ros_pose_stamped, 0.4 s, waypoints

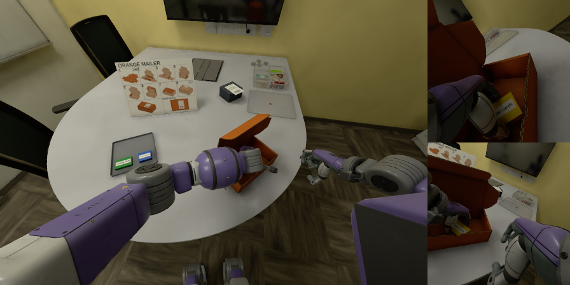R 339 -359 890, 2 24 -97, 99 -10 0, 29, tips 16 17 107, 16 77 107, 6 43 74, -10 40 66. L 449 -195 777, 0 0 -100, -95 31 0, 50, tips 15 -13 124, 24 -79 125, 6 -79 125, -10 -43 55. Base. Head -6 52. Camera 137 -8 1362, 61 -6 -79, -10 -99 0
right_pose: {position: {x: 0.3392, y: -0.3592, z: 0.8905}, orientation: {x: -0.737, y: -0.665, z: -0.090, w: 0.082}}
right_gripper: {position: 0.0287}
right_thumb: {thumb_x: 0.0160, thumb_y: 0.0165, thumb_z: 0.1070}
right_index: {index_x: 0.0161, index_y: 0.0771, index_z: 0.1073}
right_middle: {middle_x: 0.0058, middle_y: 0.0433, middle_z: 0.0744}
right_ring: {ring_x: -0.0101, ring_y: 0.0402, ring_z: 0.0663}
left_pose: {position: {x: 0.4495, y: -0.1951, z: 0.7771}, orientation: {x: 0.589, y: -0.808, z: -0.001, w: 0.002}}
left_gripper: {position: 0.0505}
left_thumb: {thumb_x: 0.0148, thumb_y: -0.0133, thumb_z: 0.1241}
left_index: {index_x: 0.0236, index_y: -0.0786, index_z: 0.1253}
left_middle: {middle_x: 0.0065, middle_y: -0.0789, middle_z: 0.1253}
left_ring: {ring_x: -0.0101, ring_y: -0.0431, ring_z: 0.0553}
base: {forward: 0.0000, left: 0.0000, turn_left: 0.000}
head: {pan: -0.105, tilt: 0.908}

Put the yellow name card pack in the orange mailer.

right_pose: {position: {x: 0.3393, y: -0.3593, z: 0.8907}, orientation: {x: -0.737, y: -0.665, z: -0.090, w: 0.082}}
right_gripper: {position: 0.0288}
right_index: {index_x: 0.0159, index_y: 0.0776, index_z: 0.1068}
right_middle: {middle_x: 0.0058, middle_y: 0.0433, middle_z: 0.0745}
right_ring: {ring_x: -0.0101, ring_y: 0.0404, ring_z: 0.0667}
left_pose: {position: {x: 0.4496, y: -0.1942, z: 0.7691}, orientation: {x: 0.589, y: -0.808, z: 0.000, w: 0.002}}
left_gripper: {position: 0.0526}
left_thumb: {thumb_x: 0.0148, thumb_y: -0.0119, thumb_z: 0.1243}
left_index: {index_x: 0.0237, index_y: -0.0799, index_z: 0.1255}
left_middle: {middle_x: 0.0065, middle_y: -0.0802, middle_z: 0.1255}
left_ring: {ring_x: -0.0101, ring_y: -0.0431, ring_z: 0.0552}
base: {forward: 0.0000, left: -0.0002, turn_left: 0.000}
head: {pan: -0.105, tilt: 0.906}
